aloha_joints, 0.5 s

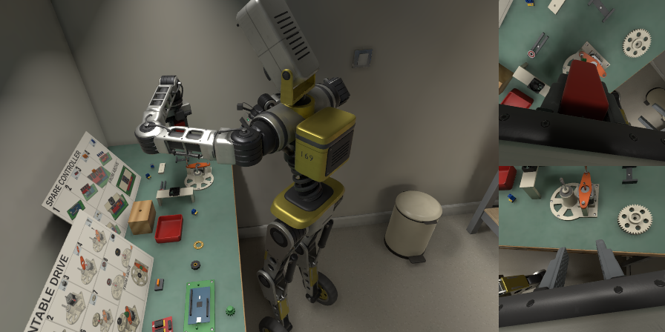R joints 49 46 -67 128 -124 57 11, 376 -26 137, 28 62 -73, 91 -42 -1, 42. L joints 89 34 -80 85 -92 100 41, 504 164 225, 0 0 -100, -18 -98 0, 42. Torso joints 482. Base. Camera -508 727 902, 58 -53 -61, -71 -70 -6
[1.557, 0.591, -1.392, 1.481, -1.601, 1.738, 0.708, 0.38, 0.863, 0.805, -1.172, 2.238, -2.156, 1.003, 0.188, 0.38, 0.482, 0.000, 0.000, 0.000]

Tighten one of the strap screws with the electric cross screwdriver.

[1.533, 0.594, -1.401, 1.481, -1.614, 1.714, 0.704, 0.29, 0.864, 0.803, -1.172, 2.234, -2.153, 1.003, 0.186, 0.38, 0.482, 0.000, 0.000, 0.000]
